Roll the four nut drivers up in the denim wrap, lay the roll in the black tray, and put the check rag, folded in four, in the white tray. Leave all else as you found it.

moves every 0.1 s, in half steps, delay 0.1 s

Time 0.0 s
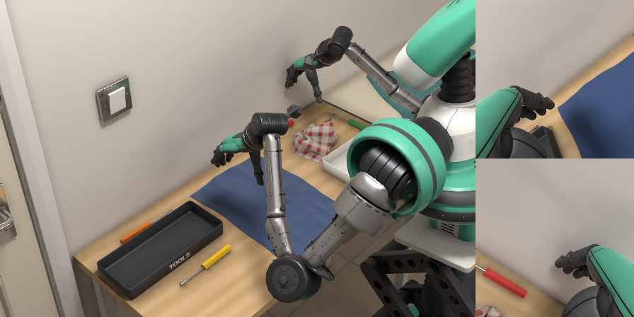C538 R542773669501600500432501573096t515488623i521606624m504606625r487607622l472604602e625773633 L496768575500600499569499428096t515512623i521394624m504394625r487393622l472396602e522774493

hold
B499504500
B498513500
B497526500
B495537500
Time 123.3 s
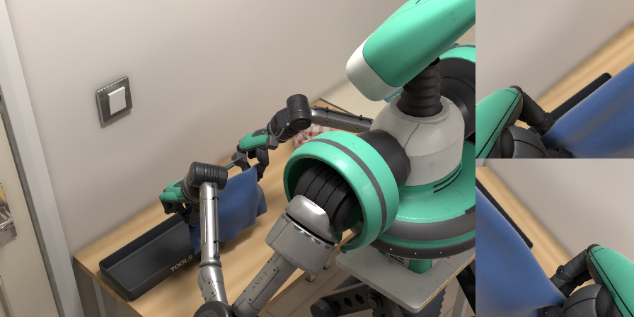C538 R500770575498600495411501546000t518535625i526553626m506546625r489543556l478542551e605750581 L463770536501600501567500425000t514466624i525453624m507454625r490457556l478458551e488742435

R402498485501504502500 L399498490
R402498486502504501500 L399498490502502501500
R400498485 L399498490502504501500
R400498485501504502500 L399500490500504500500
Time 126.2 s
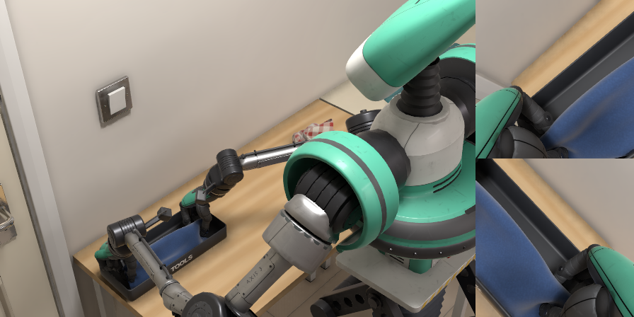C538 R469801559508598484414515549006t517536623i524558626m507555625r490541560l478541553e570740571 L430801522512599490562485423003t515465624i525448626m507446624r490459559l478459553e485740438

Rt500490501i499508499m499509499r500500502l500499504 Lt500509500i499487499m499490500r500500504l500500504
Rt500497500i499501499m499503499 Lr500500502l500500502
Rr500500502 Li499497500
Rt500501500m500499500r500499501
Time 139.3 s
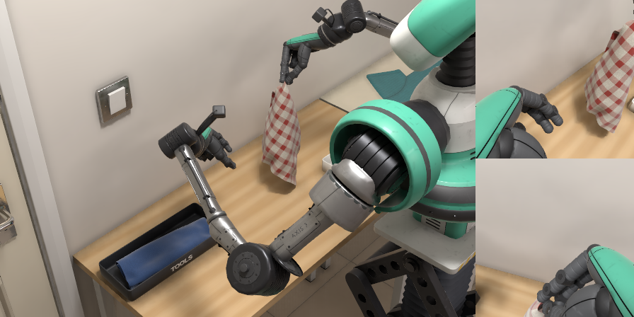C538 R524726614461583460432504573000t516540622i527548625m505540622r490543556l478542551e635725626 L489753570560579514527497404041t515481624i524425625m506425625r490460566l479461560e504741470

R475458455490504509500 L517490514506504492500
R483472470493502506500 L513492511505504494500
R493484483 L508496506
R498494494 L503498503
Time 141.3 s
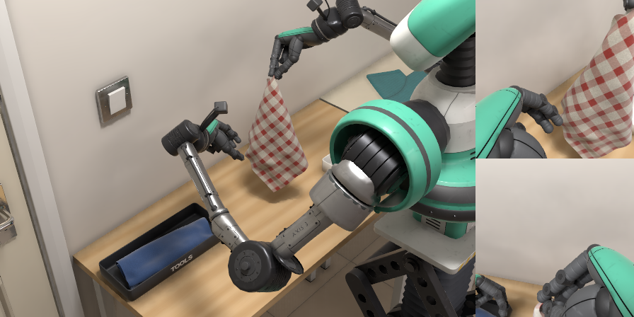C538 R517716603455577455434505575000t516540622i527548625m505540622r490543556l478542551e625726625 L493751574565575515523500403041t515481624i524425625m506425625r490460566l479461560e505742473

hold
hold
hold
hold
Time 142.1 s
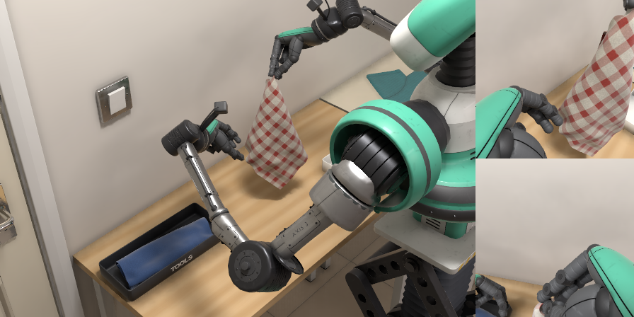C538 R517716603455577455434505575000t516540622i527548625m505540622r490543556l478542551e625726625 L493751574565575515523500403041t515481624i524425625m506425625r490460566l479461560e505742473

hold
hold
hold
hold
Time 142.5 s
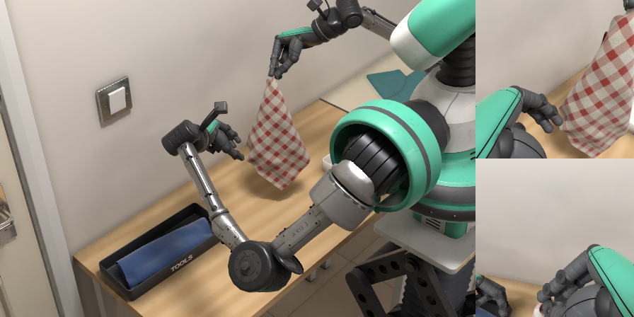C538 R517716603455577455434505575000t516540622i527548625m505540622r490543556l478542551e625726625 L493751574565575515523500403041t515481624i524425625m506425625r490460566l479461560e505742473

hold
hold
hold
hold
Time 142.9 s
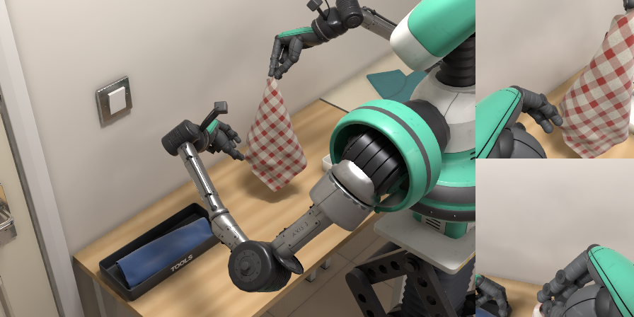C538 R517716603455577455434505575000t516540622i527548625m505540622r490543556l478542551e625726625 L493751574565575515523500403041t515481624i524425625m506425625r490460566l479461560e505742473

hold
hold
hold
hold
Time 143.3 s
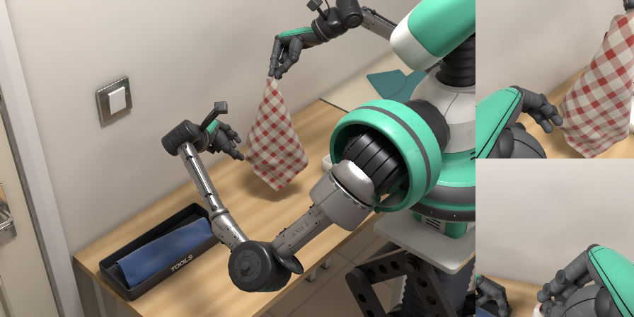C538 R517716603455577455434505575000t516540622i527548625m505540622r490543556l478542551e625726625 L493751574565575515523500403041t515481624i524425625m506425625r490460566l479461560e505742473

hold
hold
hold
hold
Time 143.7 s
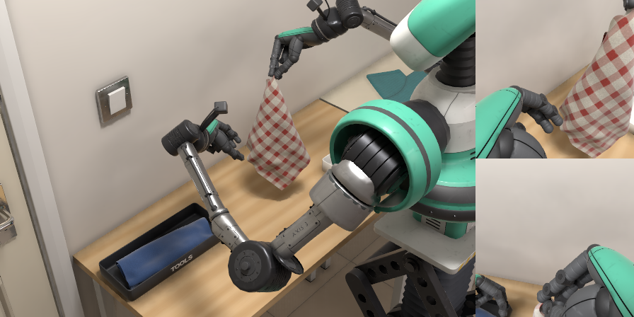C538 R517716603455577455434505575000t516540622i527548625m505540622r490543556l478542551e625726625 L493751574565575515523500403041t515481624i524425625m506425625r490460566l479461560e505742473

hold
hold
hold
hold
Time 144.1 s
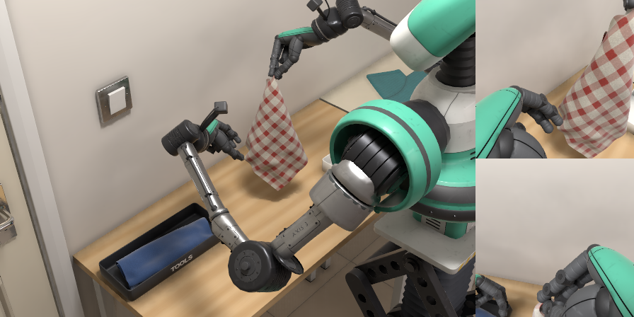C538 R517716603455577455434505575000t516540622i527548625m505540622r490543556l478542551e625726625 L493751574565575515523500403041t515481624i524425625m506425625r490460566l479461560e505742473

hold
hold
hold
hold
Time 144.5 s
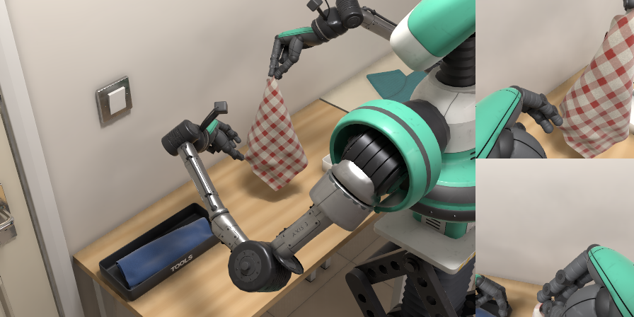C538 R517716603455577455434505575000t516540622i527548625m505540622r490543556l478542551e625726625 L493751574565575515523500403041t515481624i524425625m506425625r490460566l479461560e505742473

hold
hold
hold
hold
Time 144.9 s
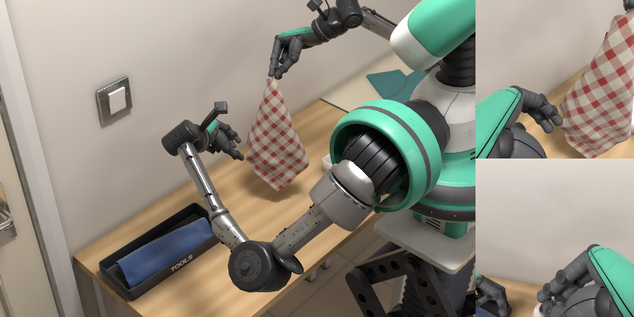C538 R517716603455577455434505575000t516540622i527548625m505540622r490543556l478542551e625726625 L493751574565575515523500403041t515481624i524425625m506425625r490460566l479461560e505742473

hold
hold
hold
hold
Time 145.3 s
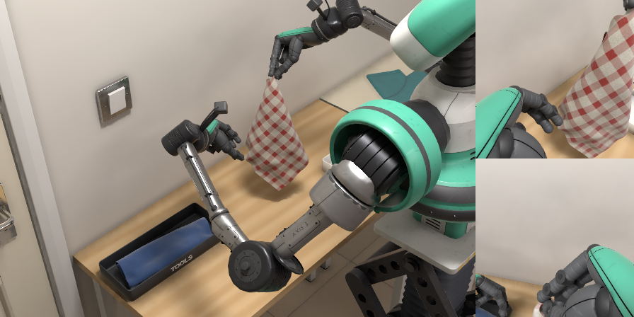C538 R517716603455577455434505575000t516540622i527548625m505540622r490543556l478542551e625726625 L493751574565575515523500403041t515481624i524425625m506425625r490460566l479461560e505742473

hold
hold
hold
hold
hold
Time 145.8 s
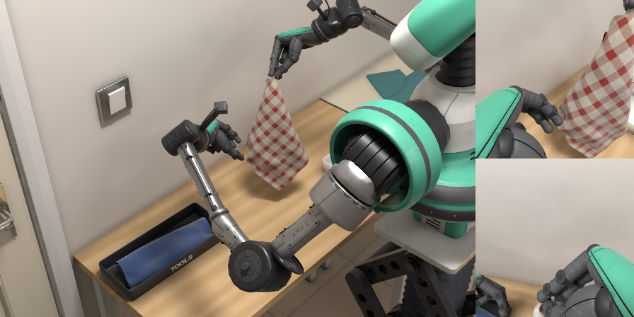C538 R517716603455577455434505575000t516540622i527548625m505540622r490543556l478542551e625726625 L493751574565575515523500403041t515481624i524425625m506425625r490460566l479461560e505742473

hold
hold
hold
hold
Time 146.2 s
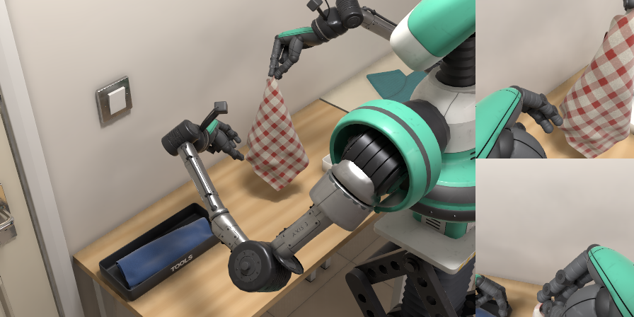C538 R517716603455577455434505575000t516540622i527548625m505540622r490543556l478542551e625726625 L493751574565575515523500403041t515481624i524425625m506425625r490460566l479461560e505742473

hold
hold
hold
R501500498501490502500 L502500501
R505500494502478501500 L505500503499502498500
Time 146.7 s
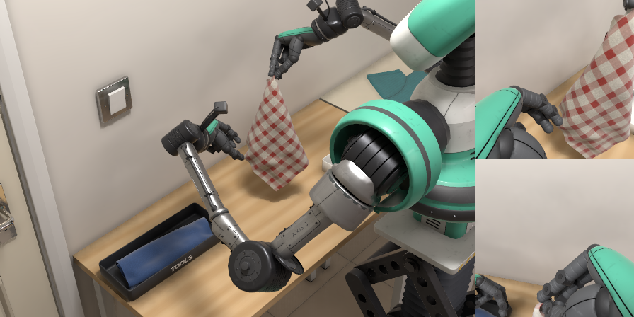C538 R517716603455577454433505574000t516540622i527548625m505540622r490543556l478542551e625726625 L493751574565575515523500403041t515481624i524425625m506425625r490460566l479461560e505742473

R507502494504468501500 L505500503499504498500
R508502491505462503500 L506500505500504500500
R508504491505460503500 L506500505500504500500
R508502491507462502500 L507500504500506500500
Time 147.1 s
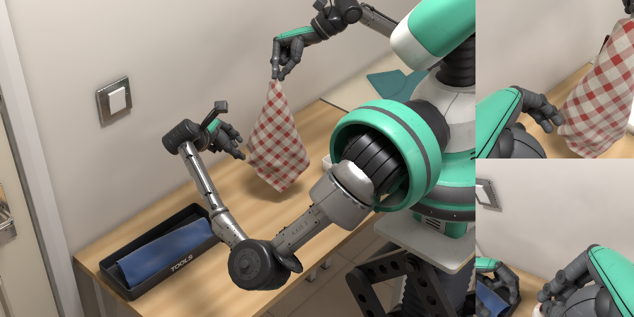C538 R519717601466578447417502556000t516540622i527548625m505540622r490543556l478542551e627725625 L494751575565574514521500402041t515481624i524425625m506425625r490460566l479461560e504742474

R506500492507462502500 L508502506500506500500
R505502490504462501500 L509502508500506500500
R507502490504460501500 L509502508500508500500
R507502490505460503500 L510502507500508500500
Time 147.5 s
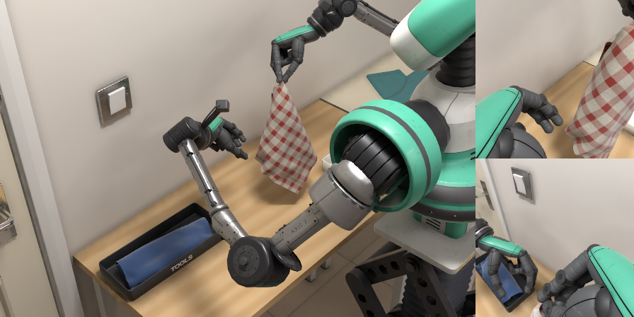C538 R521718599481580443405499531000t516540622i527548625m505540622r490543556l478542551e626725625 L496752576566574511516500401041t515481624i524425625m506425625r490460566l479461560e504742476

R507502490507462502500 L510502507500508500500
R507502488506462500500 L510502507500506500500
R507502488506460500500 L510500507500506500500
R505502488505460503500 L509502508500508500500
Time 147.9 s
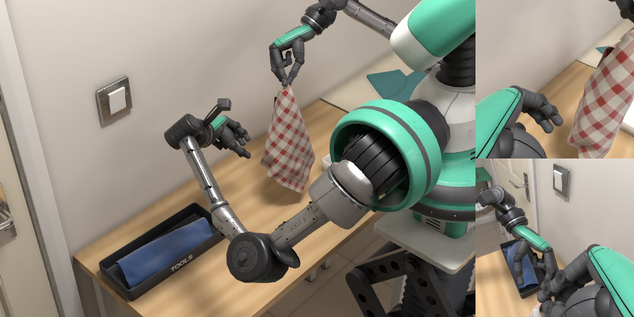C538 R523718596496582443400498503000t516540622i527548625m505540622r490543556l478542551e622724625 L498752577567574507511500401041t515481624i524425625m506425625r490460566l479461560e504742479

R505502488505462503500 L509502508500508500500
R507502490506462500500 L510502507500508500500
R507500488506462500500 L510502507500508500500
R507502488507462502500 L510502507500506500500
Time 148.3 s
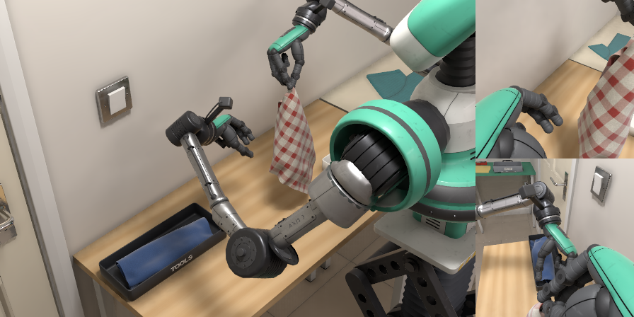C538 R525719594511585448403497475000t516540622i527548625m505540622r490543556l478542551e615723624 L500753579567574503505499400041t515481624i524425625m506425625r490460566l479461560e503742481

R507502488507460502500 L510500507500506500500
R509502487504460501500 L510500507500508500500
R509502487504462501500 L509502508500508500500
R507504488506462500500 L509502508500506500500
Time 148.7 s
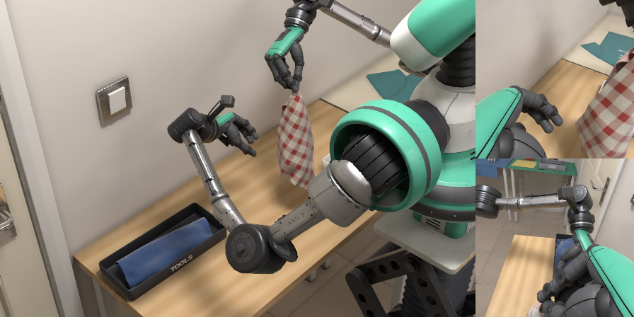C538 R527720592524587456415497448000t516541622i527548625m505540622r490543556l478542551e608720623 L502753580567574499500499400041t515481624i524425625m506425625r490460566l479461560e503742484

R506502486507460502500 L509500508502506499500
R508500485507460502500e469478492 L508500506502506499500
R508502485506462500500e477468500 L507502504500506500500
R509502487506462500500e481458506 L507502504
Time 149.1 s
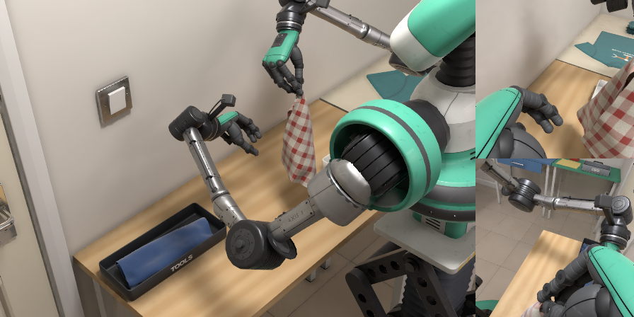C538 R529720589533589469433499426000t516541622i527548625m505540622r490543556l478542551e602717621 L504754582567574497495500400041t515481624i524425625m506425625r490460566l479461560e503742487

R509502487504462501500e483454507 L505502503500502500500
R509502487505462503500e485454504 L505500503500502500500
R507502490504468501500e486460502 L503500503500504500500
R505500490504476501500e487468499 L503498503
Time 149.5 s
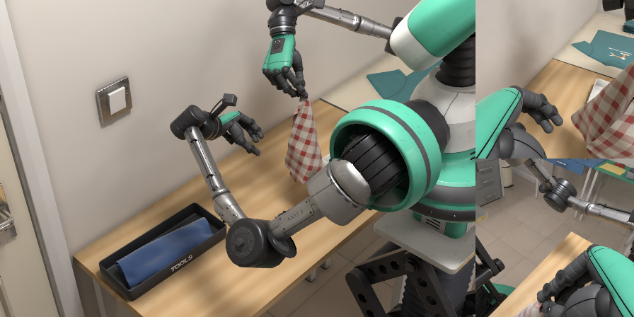C538 R531721587539590483456502410000t516541622i527548625m505540622r490543556l478542551e598708622 L505754582567574495493500400041t515481624i524425625m506425625r490460566l479461560e503742488

R505500494502486501500e494482500
hold
hold
hold
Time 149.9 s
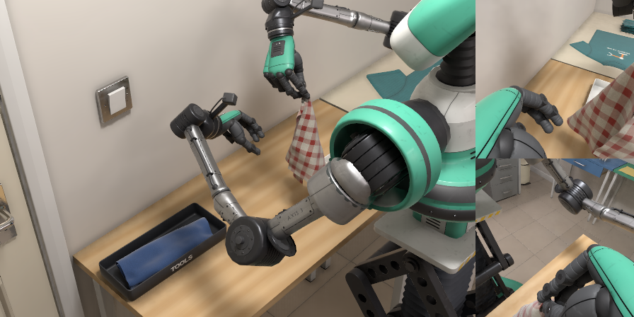C538 R532721586540591488464503407000t516541622i527548625m505540622r490543556l478542551e596703622 L505754583567574495492500400041t515481624i524425625m506425625r490460566l479461560e503742489

hold
hold
hold
hold
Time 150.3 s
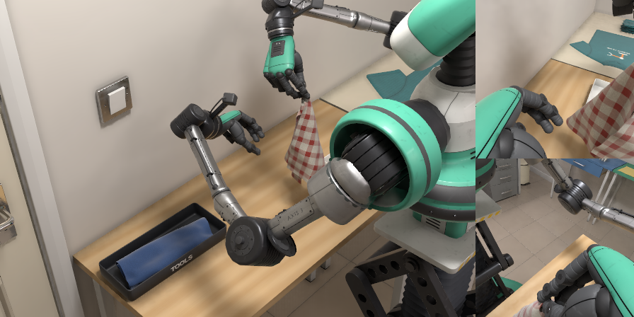C538 R531721586540591487464503407000t516541622i527548625m505540622r490543556l478542551e596703622 L505754583567574495492500400041t515481624i524425625m506425625r490460566l479461560e503742489

hold
hold
hold
hold
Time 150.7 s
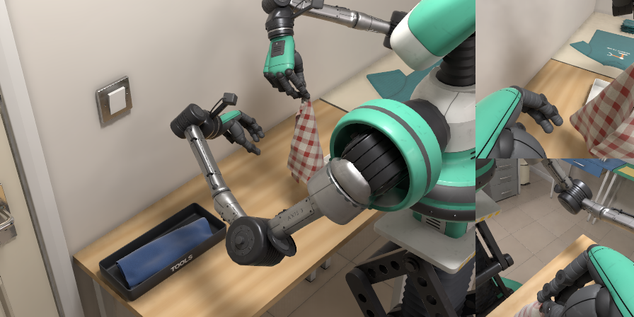C538 R532721586540591487464503407000t516541622i527548625m505540622r490543556l478542551e596703622 L505754583567574495492500400041t515481624i524425625m506425625r490460566l479461560e503742489

hold
hold
L515508502501512502500
L531518506501524504500
R500500500 L545524510501532504500
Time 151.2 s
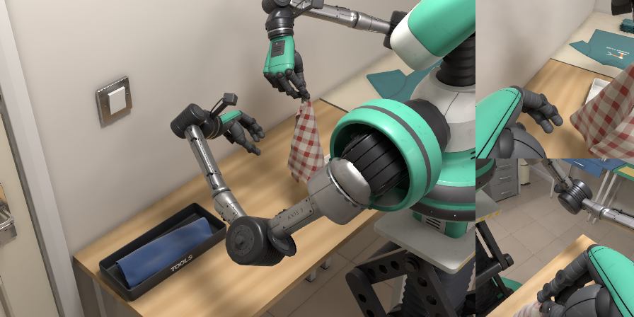C538 R532721586540591487464503407000t516541622i527548625m505540622r490543556l478542551e596703622 L506755583567574493489500401041t515481624i524425625m506425625r490460566l479461560e503742489

L549526513501536504500
L549528511501536504500
L547530505501532504500
L541532499501522502500
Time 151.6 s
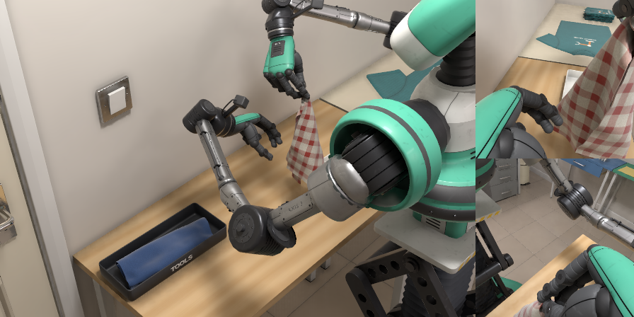C538 R531721586540591487464503407000t516541622i527548625m505540622r490543556l478542551e596703622 L515760584561576477465500406041t515481624i524425625m506425625r490460566l479461560e505742497

L536534494501512502500
L530534489
L528532488
L523532487
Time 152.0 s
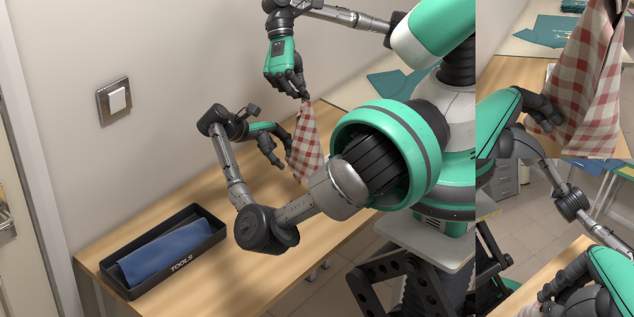C538 R531721586540591487464503407000t516541622i527548625m505540622r490543556l478542551e596703622 L523767583557577471455500411041t515481624i524425625m506425625r490460566l479461560e508744498

L520526490
L513516494
hold
hold
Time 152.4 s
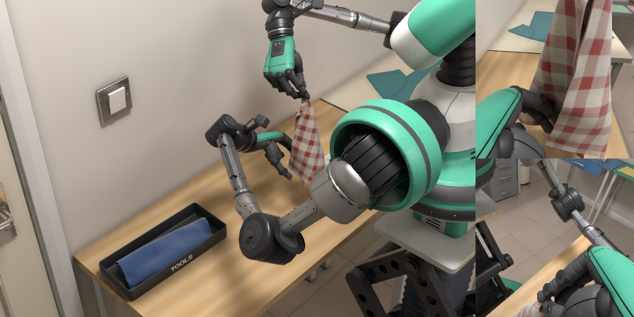C538 R531721586540591487464503407000t516541622i527548625m505540622r490543556l478542551e596703622 L527773581557577471455500411041t515481624i524425625m506425625r490460566l479461560e510747495

hold
hold
hold
hold
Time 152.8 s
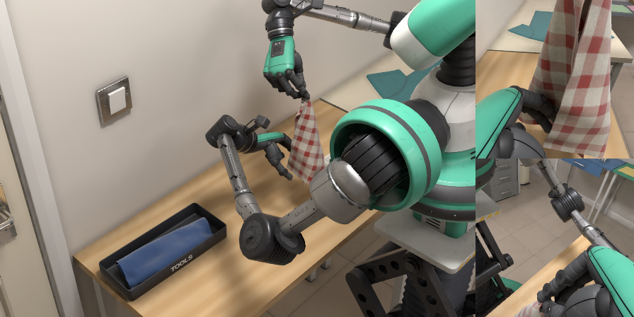C538 R531721586540591487464503407000t516541622i527548625m505540622r490543556l478542551e596703622 L527773581557577471455500411041t515481624i524425625m506425625r490460566l479461560e510747495

hold
hold
hold
hold
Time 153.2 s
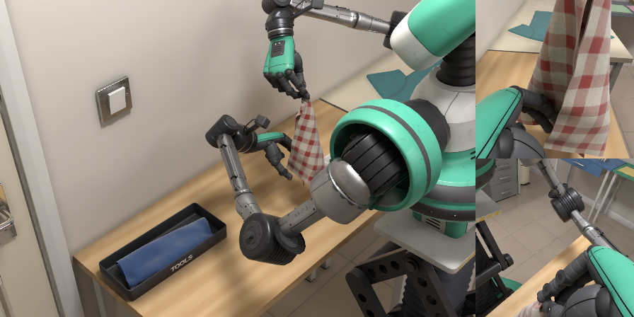C538 R531721586540591487464503407000t516541622i527548625m505540622r490543556l478542551e596703622 L527773581557577471455500411041t515481624i524425625m506425625r490460566l479461560e510747495

hold
hold
L493484496t500497500i500504500m500503500
L485468492t500496500i500502500
L483462490t500499500
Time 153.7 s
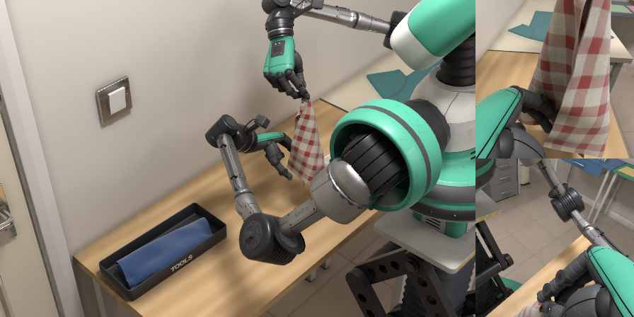C538 R531721586540591487464503407000t516541622i527548625m505540622r490543556l478542551e596703622 L527772581557577471455500411040t515481624i524425625m506426625r490460566l479461560e509747495

L485468490t500496500i500502500m500502500
L490480495t501491498i499505499m500505498r500500498l500500498
Lt500499500i500501500m500501500r500499500l499500500
Lt500503500m500498500r500500501
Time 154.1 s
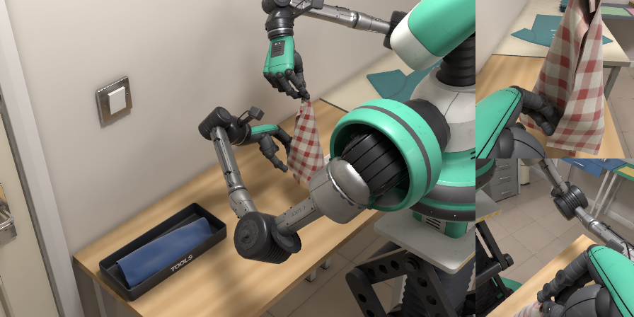C538 R531721586540591487464503407000t516541622i527548625m505540622r490543556l478542551e596703622 L523765579557577472455500410031t515475624i523429625m506430625r490460566l479461559e507745494

Lt499502501i501501501m500501501r500500501l500500501
Lt500498500i500504500m500504500
Lt500496500i500505500
Lt500496500i500506500m500505500
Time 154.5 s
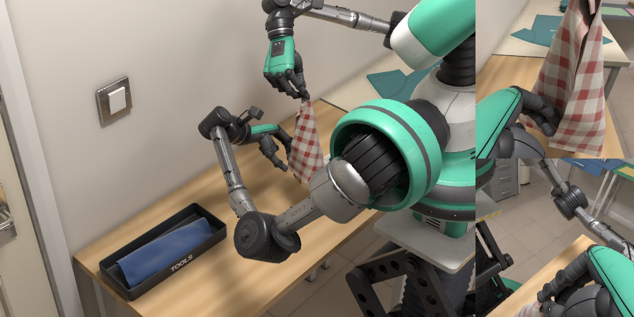C538 R531721586540591487464503407000t516541622i527548625m505540622r490543556l478542551e596703622 L524765579557577471455500411029t515476624i524431626m506432625r490460566l479461560e507745494

Li500505500m500504500
Lt500497500i500505500m500504500
Lt500497500i500506500m500505500
Lt500497500i500505500
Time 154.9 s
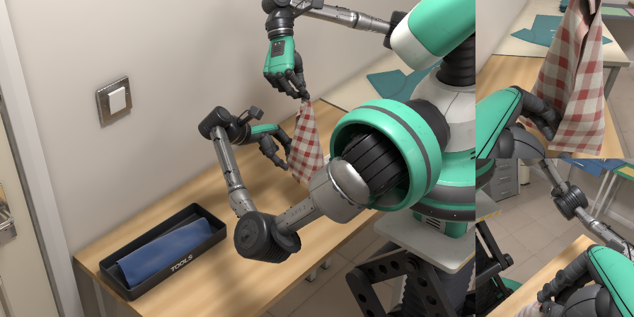C538 R531721586540591487464503407000t516541622i527548625m505540622r490543556l478542551e596703622 L524765579557577471455500411019t515472624i524437625m506437625r490460566l479461560e507745494

Lt500497500i500506500m500505500
Lt500496500i500506500m500505500
Li500506500m500505500
Lt500496500i500506499m500505500
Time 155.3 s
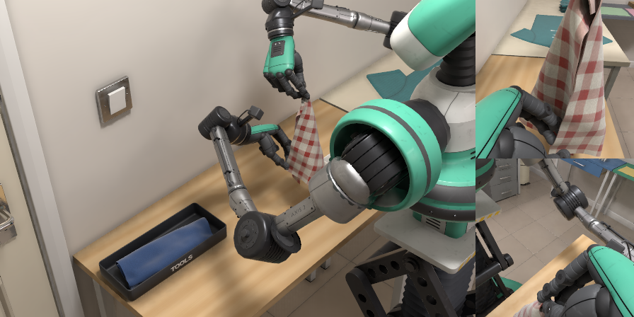C538 R531721586540591487464503407000t516541622i527548625m505540622r490543556l478542551e596703622 L524765579557577471455500411009t515468624i524444626m506443625r490460566l479461560e507745494

Lt500496500m500505500
Lt500496500i500505499m500505500
Lt500496500m500505500
Lt499495500m500505500
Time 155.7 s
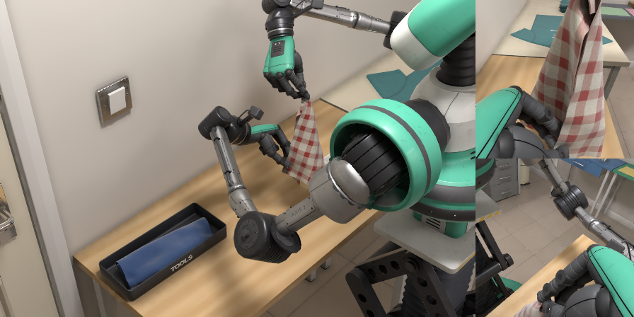C538 R531721586540591487464503407000t516541622i527548625m505540622r490543556l478542551e596703622 L524765579557577471455500411000t516464624i524450625m506449626r490460566l479461560e507745494

Lt499494500i499503499
Lt500495498i499502499m500503498
Lt501486496i497506498m499508496r500500498l500500499
Lt502479492i496510496m499511494r500500497l501500497
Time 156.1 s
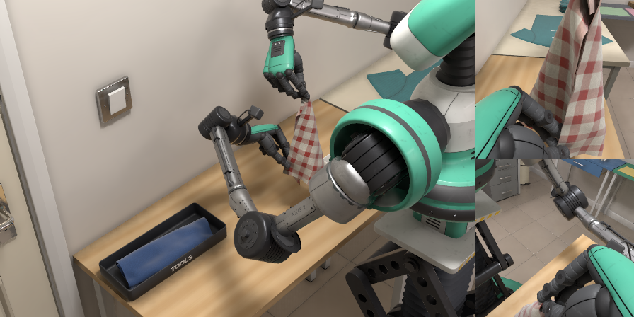C538 R531721586540591487464503407000t516541622i527548625m505540622r490543556l478542551e596703622 L524765579557577471455500411000t515464626i525451625m507450627r490460566l479461560e507745494

Lt502477492i496511496m498512494r500500497
Lm498511494r500500497l501499497
Lr500500497l501500497
Lr500500497l500500498
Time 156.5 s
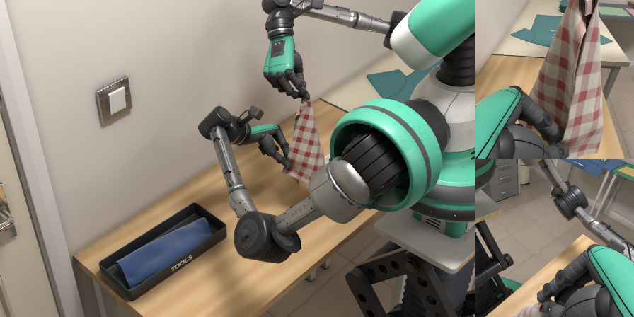C538 R531721586540591487464503407000t516541622i527548625m505540622r490543556l478542551e596703622 L524765579557577471455500411000t516462625i523452625m508452626r490460563l479461556e507745494

Lr500500497l500500498
Lr500499497l500500498
Ll500499498
Lr500499498l500499498
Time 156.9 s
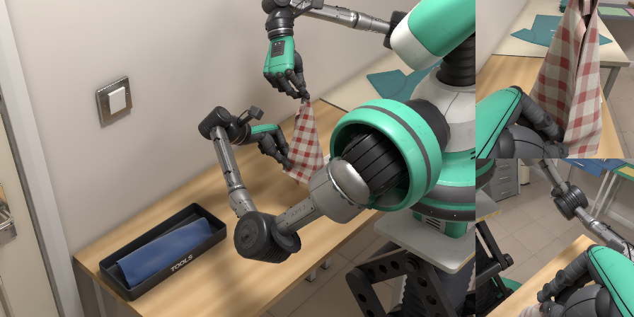C538 R531721586540591487464503407000t516541622i527548625m505540622r490543556l478542551e596703622 L524765579557577471455500411000t516461625i523452625m504455625r490460559l479460553e507745494

hold
Lr499499499l500499499
Lr499499499
Ll500499499
